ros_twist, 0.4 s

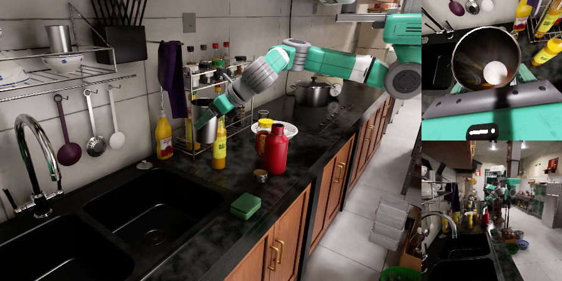R 520 371 1124, 73 -2 -68, -2 -100 0, 82. Base. Camera 113 1090 1416, 44 -81 -40, -88 -48 -1

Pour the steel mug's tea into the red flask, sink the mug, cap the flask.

twist: {linear: {x: 0.000, y: 0.000, z: 0.000}, angular: {x: 0.00, y: 0.00, z: 0.00}}
gripper: {position: 0.073}
cmd_vel: {linear: {x: 0.057, y: 0.306}, angular: {z: -0.009}}
